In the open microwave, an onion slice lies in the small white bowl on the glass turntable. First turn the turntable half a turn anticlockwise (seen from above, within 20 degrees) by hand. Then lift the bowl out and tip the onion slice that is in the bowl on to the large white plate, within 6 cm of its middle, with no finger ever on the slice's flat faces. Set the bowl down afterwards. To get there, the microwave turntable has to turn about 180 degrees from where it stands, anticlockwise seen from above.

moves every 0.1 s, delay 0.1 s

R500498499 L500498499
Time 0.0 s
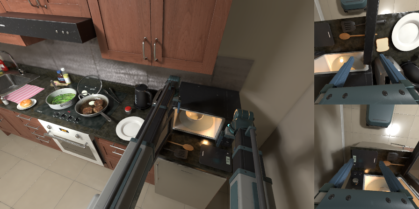C541 R595681365500600500405500531080e586618341 L526681440500600500405500532080e517618416

R503498497501501500500 L500498499502500500500
R509498493503503499500 L500498500504500499500
R520498486507506497500 L500497501509500497500
R533497479511509495500 L501495502514500495500
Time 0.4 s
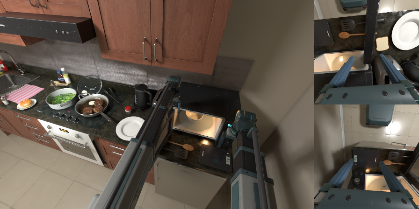C541 R599681363502600504406500535080e589618336 L526681440502600506405500532080e516618413

R541495474513511494500 L502492501517500494500
R545493472514512493500 L504489502519500494500
R547491471514512492500 L505485503520500494500
R547489471513512492500 L505483503520500494500
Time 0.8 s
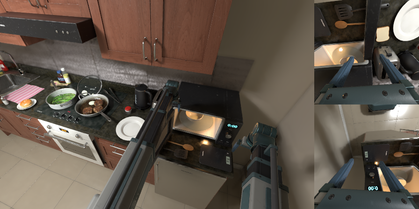C541 R617679353513597522413500550080e596618317 L528677442510594531405500532080e513618399

R547487471513513491500 L505480501519500493500
R547486471512513490500 L506477501519500493500
R546484471511512490500 L509474500520500493500
R545483472511512490500 L512471499520500494500
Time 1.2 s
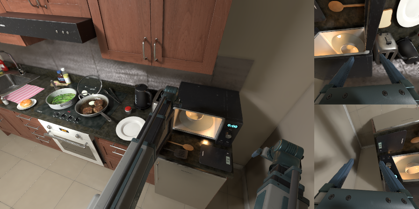C541 R637674341529589535424500564080e602618300 L531669443519581555405500532080e510618385

R536485477509510491500 L518469495520499494500
R525489483506507493500 L525467492520498493500
R513493490503504496500 L532466489519498494500
R505496496 L537466487518498495500
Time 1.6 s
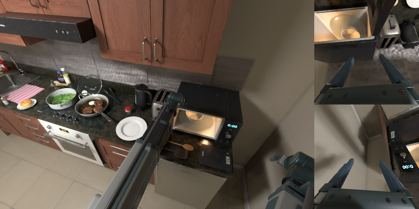C541 R649669334541582540431500572080e605618292 L541656440523561576404500529080e515618371

L533470488514498495500
L523479491510499496500
L512488495
L504494497502500500500
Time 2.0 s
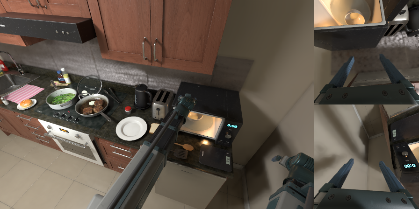C541 R649669334542582539431500573080e605618292 L551648437524548584404500528080e523618363

L499497499501500500500
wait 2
L499499499
L499499498
R498498498 L498499498
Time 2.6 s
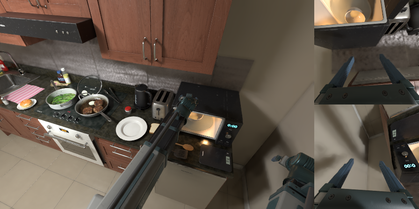C541 R649669334542582539431500572080e605618292 L551648437524547585404500528080e523618362

hold
hold
hold
R499499499
R499501499 L499500499
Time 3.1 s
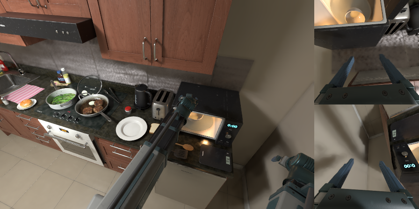C541 R649669334542582539431500572080e604618291 L551648436524547585404500528080e523618362

R499504499e500506499 L499504499e500506500
R499508499e500510499 L499509499e500510500
R499512499e500514499 L499513499e500514500
R499516499e500518499 L499516499e500518499
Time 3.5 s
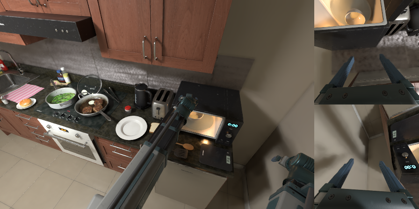C541 R648669334542582539431500572080e604618291 L551648436524547585404500528080e523618362

R499520499e500520500 L499520499e500520500
R499523499e501523501 L499523499e500523500
R499526499e502523502 L499527499e501523501
R499528499e503523502 L499528499e501523502
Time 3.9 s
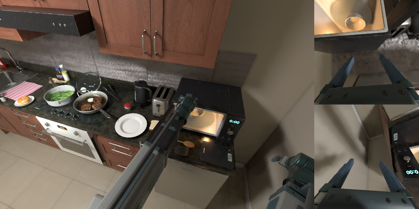C541 R648670334541582539431500572080e604618292 L551648436524548584404500528080e523618362

R499527499501500499500e502523502 L499527499e501523501
R500526499e501523501 L499525499e500523500
R499525499e500523500 L499524499e500523500
R499526499e501523501 L499525499e500523500
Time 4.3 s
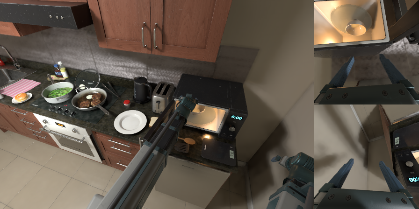C541 R649670334541583539431500573080e605618292 L551649436524549584404500528080e523618363

R499526499e501523501 L499525499e500523500
R499526499e501523501 L499525499e500523500
R499526499e501523501 L499524499e500523500
R499526499e501523501 L499524499e500523500
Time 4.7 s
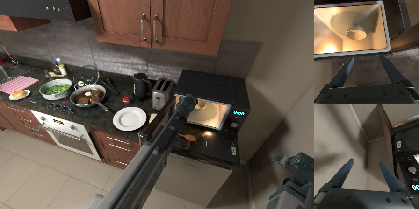C541 R648670334541583539431500572080e605618292 L551649436524549584404500528080e523618363

R499526499e501523501 L499525499e500523500
R500526499e501523501 L499525499e500523500
R500525499e501523500 L499524499e500523500
R499525499e500523500 L499523499e500523499
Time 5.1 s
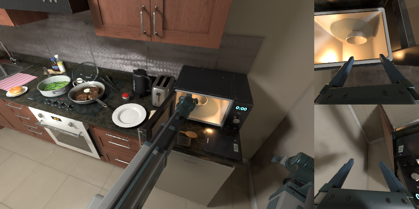C541 R649670334541583539431500572080e605618292 L551649436524549584404500528080e523618363

R499526499e500523500 L499524499e500523500
R499526499e501523501 L499524499e500523500
R499525499e501523501 L499524499e500523500
R499526499e501523501 L499526499e501523500
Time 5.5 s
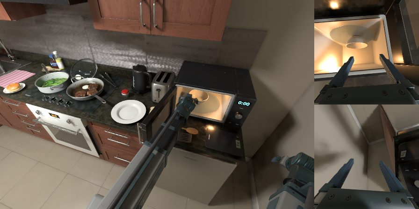C541 R649670334541583539431500572080e605618292 L551649436524549584404500528080e523618363

R499526500e501523501 L499525499e501523500
R499527500e501523501 L499525499e501523500
R499525499e500523500 L499523499e500523500
R499525499e500523500 L499523499e500523500
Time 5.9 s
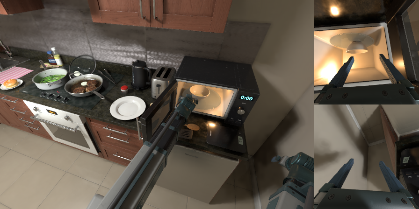C541 R648670334541583539431500572080e605618292 L551649436524549584404500528080e523618363

R499526499e501523500 L499524499e501523500
R500526499e501523501 L499525499e501523500
R500526499e501523500 L500525499e501523501
R499526499e501523501 L500525499e501523501
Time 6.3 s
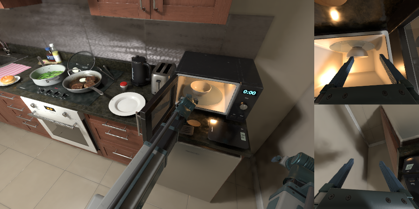C541 R649670334541583539431500572080e605618292 L551649436524549584404500527080e523618363

R499524499e500523500 L499523499e500523500
R499522499e498523499 L499520499e500523499
R499517499e498521498 L499516499e500521498
R499512499e499515499 L499512499e500515499
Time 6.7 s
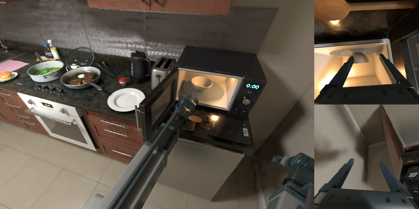C541 R649669334541582539431500573080e605617292 L551648436524548585404500528080e523617362

R499507500e500508500 L499507499e500508500
hold
hold
hold
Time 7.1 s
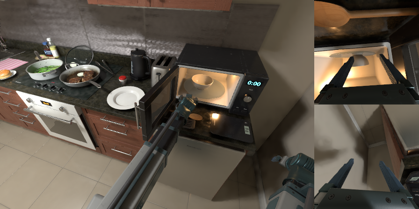C541 R648669334542582540431500572080e604618291 L551648436524547585404500528080e523618362

R500499499
hold
L500499500500500500460
L500499504500500500460
L499499510500499500460
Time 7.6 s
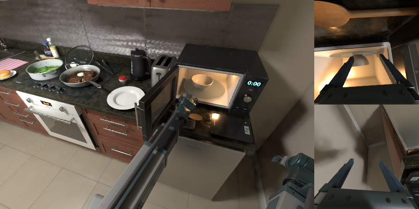C541 R649669334542582540431500572080e604618291 L551648437524547585404500528080e523618363

L499500521500499500460
L500501533499498500460
L502501543499498500460
L504501547499498500470
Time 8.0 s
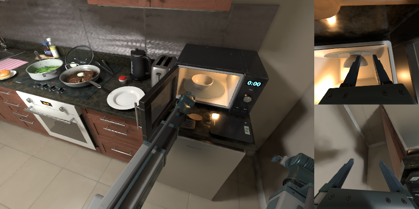C541 R649669334542582540431500572080e604618291 L551648447522548585403500525023e526618375

L505501548499499500500
L507501548499499501500
L509501547
L511500547499500500500
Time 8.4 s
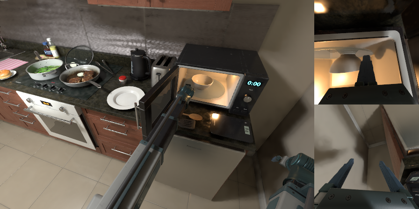C541 R649669334542582540431500572080e604618291 L554650467521550584403500524000e531618395

L509502542498500500500
L508503535497500500500
L506507523496500501500
L503511511493500502500
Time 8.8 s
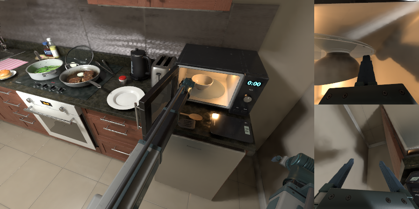C541 R649669334542582540431500572080e604618291 L558651484520553582403500524000e535618412

L500511503494500502500
L499507499495500501500
L498506495
L497506491
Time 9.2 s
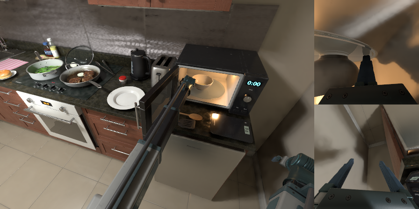C541 R649669334542582540431500573080e604618292 L559654487520558579403500524000e536618415

L497506481497501501500
L497506470497502501500
L501506462497502501500
L506506459497502501500
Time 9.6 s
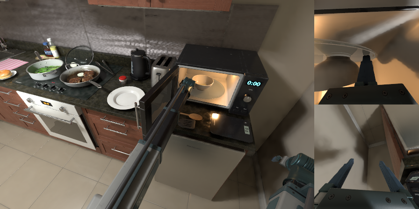C541 R649669334542582540431500573080e604618292 L559654477521558579403500526000e534618404

L512506460496502501500
L517506462496502501500
L523506465496502502500
L528506468496502502500
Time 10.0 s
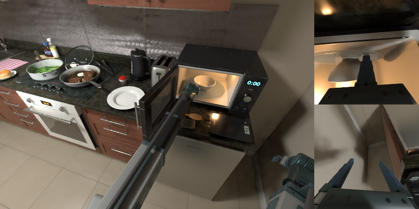C541 R649669334542582540431500572080e604618292 L565654461524557578404501529000e538618390

L533506472496502501500
L536506477496502501500
L539506483496502502500
L541506489496502502500
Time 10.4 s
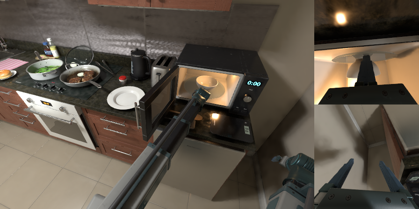C541 R649669334542582540431500573080e604618292 L579654452526557578405500532000e550618383

L544506495496503501500
L544506501496503501500
L542506508496503501500
L541506515
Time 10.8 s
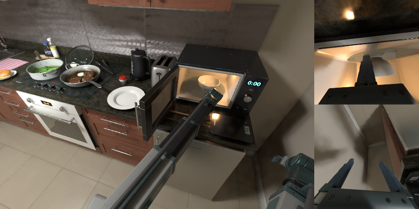C541 R649669334542582540431500573080e605618292 L597654452528557577406499535000e565618386

L538506522496503501500
R500500501 L535506527
L528506531496503501500
L523506534497503501500
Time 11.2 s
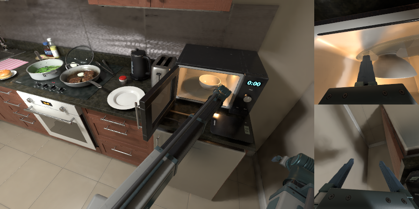C541 R649669334542581540431500573080e605618292 L611654462531558576407500538000e576618398

L516506529
L509506522497501501500
L505506512
hold
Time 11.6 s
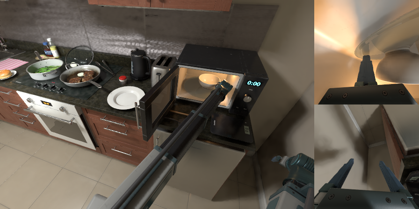C541 R649669334542582540431500572080e605618292 L616654472533558575408500540000e580618407

L501506502
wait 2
L501504502498500501500
L501501502499500500500
L500493499503500498500
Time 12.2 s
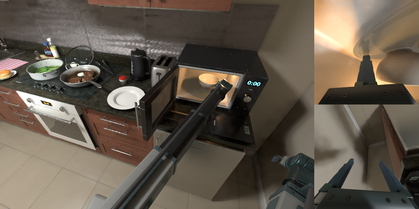C541 R649669334542582540431500572080e605618292 L616654472533558575409500540000e580618407

L498484495507500496500
L492478482509501496500
L485478468509501496510
L484475467511502496508
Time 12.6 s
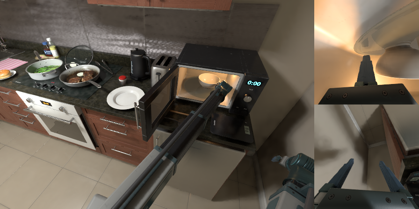C541 R648669334542582540431500572080e604618291 L614648467536548580409500541000e574618396

L489469478514505496517
L493468490515509497500
L493471496514512499523
L492479502511512501500
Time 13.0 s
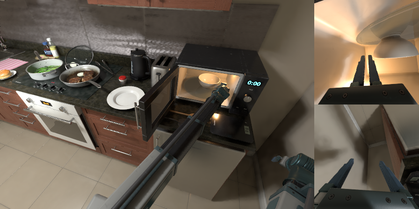C541 R648669334542582540431500572080e604618291 L610637459545531584413496548006e564618388

L491487508507510502537
L492493513505509503500
L493495514504508503519
L495496512502506502500
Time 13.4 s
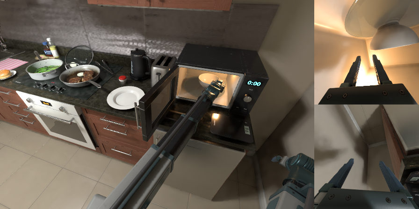C541 R648669334542582540431500572080e604618291 L607633463556524579421488560048e556618395

L496497508501504502500
L498498504
hold
L499498499500500500500
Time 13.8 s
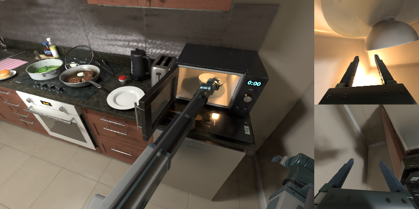C541 R648669334542582540431500572080e604618291 L606633466560524577424485563048e555618398

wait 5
L499497500
hold
hold
L499498499
L500499500
L501501502499500501500
L502504505498500502500
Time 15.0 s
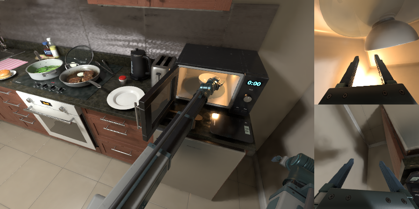C541 R648669334542582540431500573080e604618291 L606633467559524577424485563048e555618399

L504509509496500503500
L506513512494500504500
L506518511492500506500
L504519507492500506500
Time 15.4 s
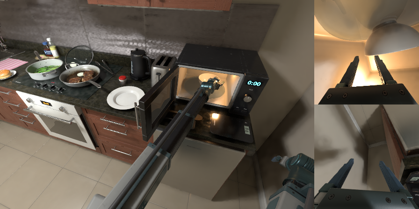C541 R648669334542582540431500572080e604618291 L609638471558532575425486564048e558618404

L501514503493500505500
L500508500496500503500
L499503500498500502500
L500500499
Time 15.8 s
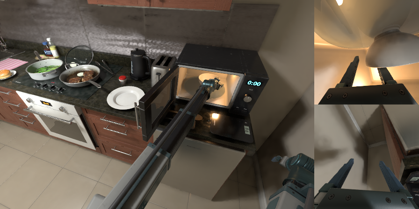C541 R648669334542582540431500572080e604618291 L610644472556541572426486566048e560618407

hold
L499498499500500500460
L499498499500500500460
L499498499500500500460
hold
